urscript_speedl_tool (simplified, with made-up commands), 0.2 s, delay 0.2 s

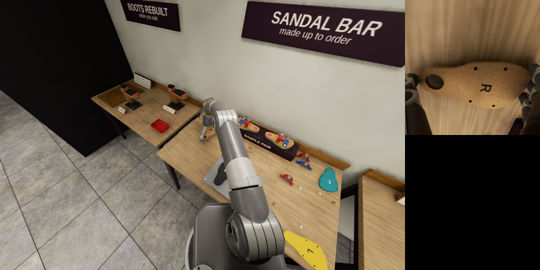R 50 857 777, 0 100 0, 53 0 85, 152, tips 0 -108 166, 30 105 169, 0 110 165, -30 105 169. Base. Camera 1701, 0 76 65, 100 0 0

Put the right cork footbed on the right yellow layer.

speedl(in_tool([0.000, 0.000, -0.014, 0.00, 0.00, 0.00]), a=5)
rq_move(0)
set_thumb([0.000, 0.000, 0.000])
set_index([0.000, 0.000, 0.000])
set_middle([0.000, 0.000, 0.000])
set_ring([0.000, 0.000, 0.000])
set_base([0.000, 0.000, 0.00])
